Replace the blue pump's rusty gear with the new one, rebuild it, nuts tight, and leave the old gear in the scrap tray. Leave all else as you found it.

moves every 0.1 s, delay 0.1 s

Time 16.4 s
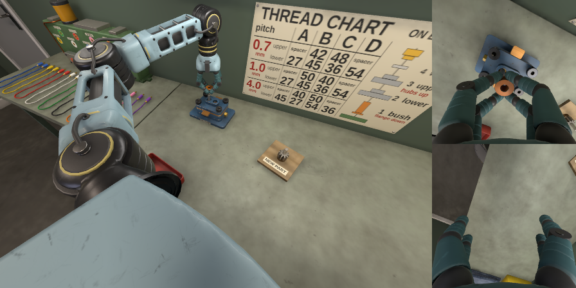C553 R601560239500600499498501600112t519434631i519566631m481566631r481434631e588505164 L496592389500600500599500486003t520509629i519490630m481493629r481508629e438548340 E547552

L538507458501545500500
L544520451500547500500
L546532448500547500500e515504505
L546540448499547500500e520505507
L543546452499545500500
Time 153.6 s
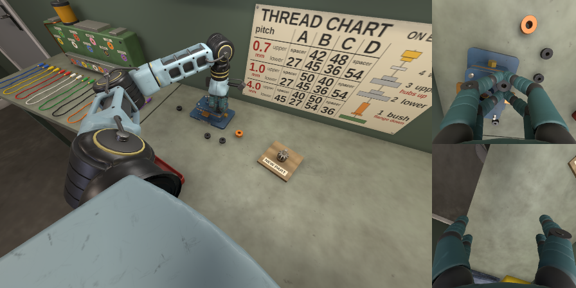C553 R602561239499600499497501600112t519434631i519566631m481566631r481434631e589506164 L504607377500600500492500400000t519504631i519493631m481494631r481505631e438564339 E547552

L500500499500418500500
L500499499500418500500r500485492
L500500499500418500500
L500500499500418500500
L500500499500418500500
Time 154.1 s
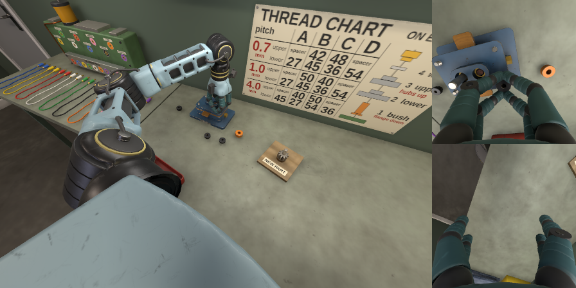C553 R602561239499600499497501600112t519434631i519566631m481566631r481434631e589506164 L504607377500600500586500449000t519504631i519493631m481494631r481505631e439565339 E547552

L500500499500418500500
L500500499500417500500
L499500498500417500500
L499499498500417500500
L499500498500418500500
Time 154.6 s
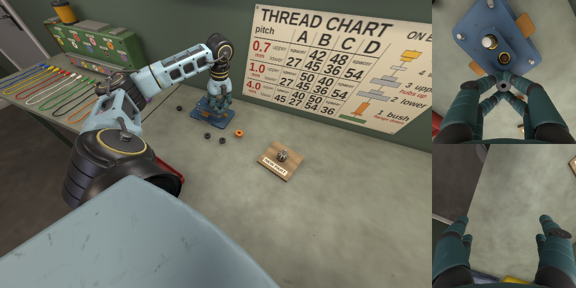C553 R602561239499600499497501600112t519434631i519566631m481566631r481434631e589506164 L504607377501600500584500555000t519504631i519493631m481494630r481505631e439566339 E547552

L500500498500418500500
L500500498500418500500
L500500498500418500500
L500500498500418500500
L500499499500418500500
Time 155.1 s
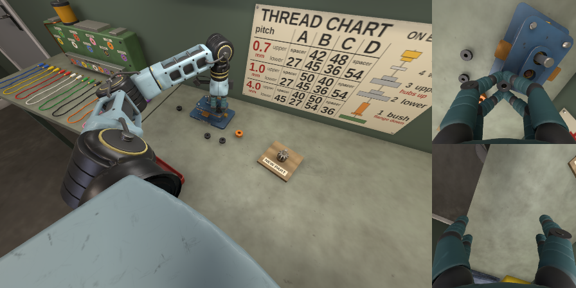C553 R602561239499600499497501600112t519434631i519566631m481566631r481434631e589506164 L504607377501600500499500600000t519504631i519493631m481494630r481505631e439567339 E547552

L500499499499418500500
L500500499499418500500
L500500498500418500500m500515492
L500500498500418500500t499494497i500511495m500510495r500490495
L500500498500422500500t499502499i500501499m500501499r500500499e504509499
